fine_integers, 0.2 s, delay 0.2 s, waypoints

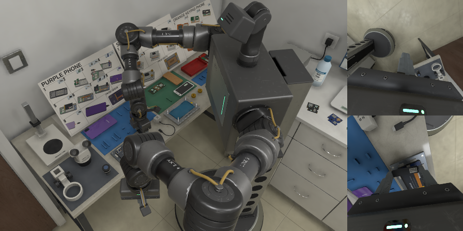R 432 -128 873, 0 0 -100, -48 88 0, 68. L 440 333 1105, 0 0 -100, 100 -9 0, 0. Base. Camera 400 734 1967, -9 -65 -75, -99 14 0
43240,-12787,87294,7734,-30431,49,6815,43979,33315,110509,-23230,-21149,30,0,0,0,0

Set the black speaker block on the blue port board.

43231,-11372,86894,10355,-29651,14,5946,43931,33310,110510,-23234,-21151,26,0,1,0,4
